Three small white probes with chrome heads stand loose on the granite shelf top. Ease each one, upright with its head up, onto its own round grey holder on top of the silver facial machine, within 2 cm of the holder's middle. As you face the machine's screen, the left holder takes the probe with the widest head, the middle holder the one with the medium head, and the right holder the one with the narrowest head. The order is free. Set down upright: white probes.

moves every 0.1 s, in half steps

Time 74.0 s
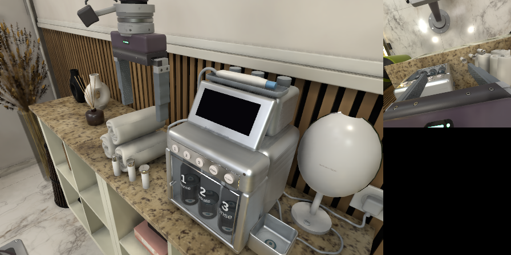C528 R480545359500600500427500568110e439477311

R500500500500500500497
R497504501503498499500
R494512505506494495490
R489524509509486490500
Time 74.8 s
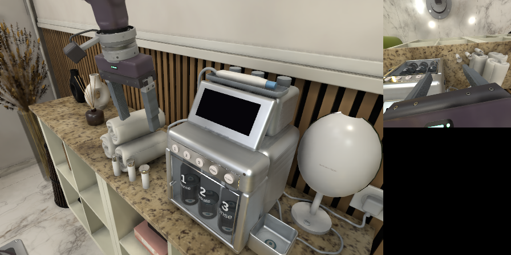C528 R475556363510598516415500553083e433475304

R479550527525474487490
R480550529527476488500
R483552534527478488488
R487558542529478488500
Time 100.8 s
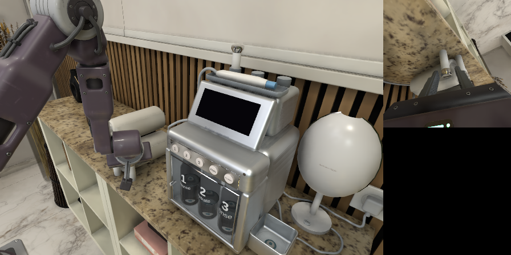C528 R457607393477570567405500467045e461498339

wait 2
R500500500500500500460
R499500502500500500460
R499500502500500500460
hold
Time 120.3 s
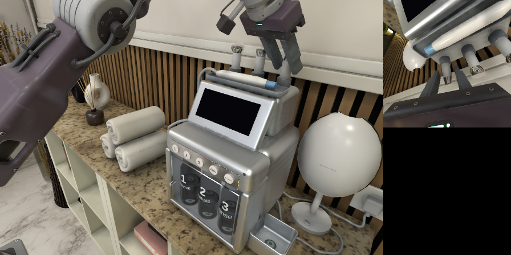C528 R560526378556577531452500588040e476499324

R471484485
R448472471e454444446
R431462461
R418456455
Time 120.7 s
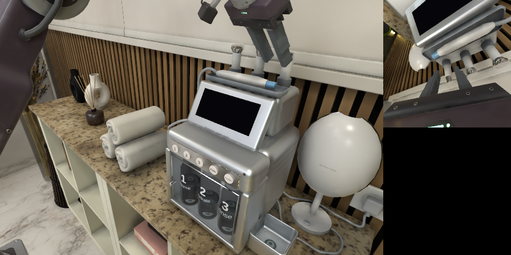C528 R550520372556577531452500588040e467489315

R416456454
R423462459
R432468462
R448476471
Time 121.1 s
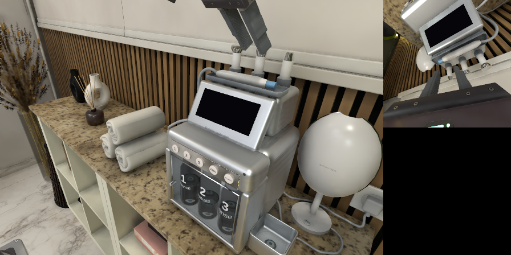C528 R536512364557576531452500588040e453480306

R464484480
R482492492
hold
hold
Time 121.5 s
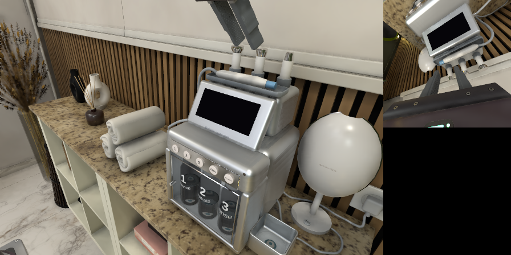C528 R532511362556577531452500588040e448478304

hold
hold
hold
hold
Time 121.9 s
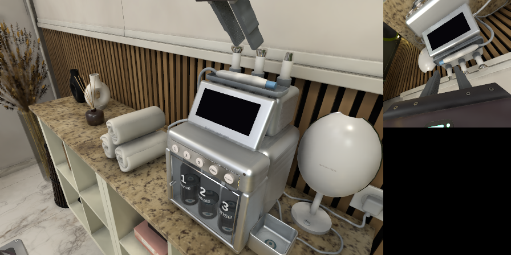C528 R532511362556577531452500588040e449478304

hold
hold
hold
hold
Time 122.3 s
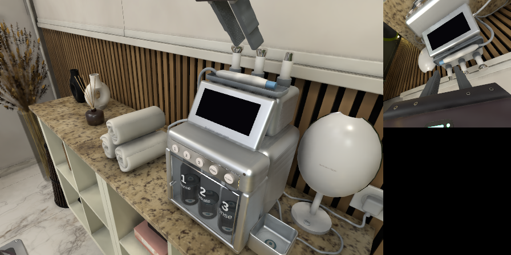C528 R532511362556577531452500588040e449478304

done
